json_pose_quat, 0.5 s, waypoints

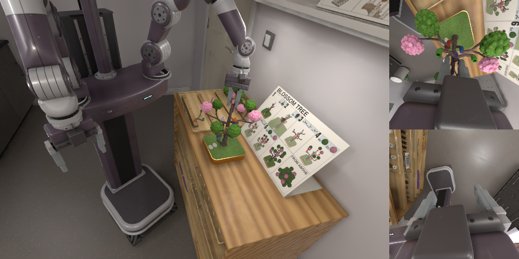R 323 -257 268, 0 0 -100, 0 -100 0, 94. L 414 314 254, 9 -16 -98, 88 47 0, 22. Base. Camera 788 -317 701, -52 56 -65, 70 71 6
{"right": {"position": [0.323, -0.257, 0.268], "rotation": [0.000, -1.000, 0.000, 0.001], "gripper": 0.094}, "left": {"position": [0.414, 0.314, 0.254], "rotation": [0.078, 0.515, 0.852, -0.045], "gripper": 0.022}, "base": [0.000, 0.000, 0.000]}

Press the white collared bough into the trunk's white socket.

{"right": {"position": [0.324, -0.257, 0.268]}, "left": {"position": [0.407, 0.322, 0.282], "rotation": [0.077, 0.522, 0.848, -0.047]}}
